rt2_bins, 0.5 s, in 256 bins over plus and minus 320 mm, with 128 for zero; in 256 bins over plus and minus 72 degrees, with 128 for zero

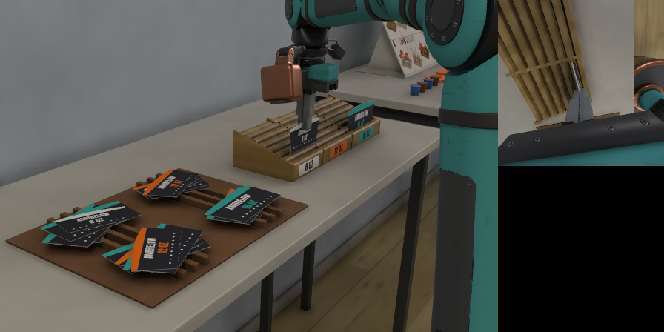R 511 -453 98, 0 0 -100, -100 6 0, 0. Camera 16 602 430, 48 -81 -34, -86 -51 2

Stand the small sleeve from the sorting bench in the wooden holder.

0 128 128 117 128 128 128 255
